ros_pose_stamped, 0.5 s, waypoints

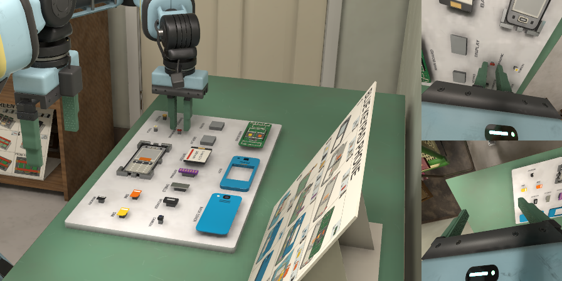R 387 -191 1018, 0 0 -100, 0 100 0, 110. L 432 300 833, 0 0 -100, -100 0 0, 19. Base. Camera 832 -1027 1468, -22 87 -44, 97 25 1
right_pose: {position: {x: 0.3875, y: -0.1912, z: 1.0185}, orientation: {x: 0.000, y: -1.000, z: 0.000, w: 0.000}}
right_gripper: {position: 0.1100}
left_pose: {position: {x: 0.4315, y: 0.2997, z: 0.8333}, orientation: {x: 0.708, y: -0.706, z: 0.000, w: 0.000}}
left_gripper: {position: 0.0193}
base: {forward: 0.0000, left: 0.0000, turn_left: 0.000}

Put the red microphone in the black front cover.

left_pose: {position: {x: 0.4312, y: 0.3003, z: 0.8336}, orientation: {x: 0.708, y: -0.706, z: 0.001, w: 0.000}}
left_gripper: {position: 0.0083}
base: {forward: 0.0004, left: 0.0002, turn_left: 0.000}
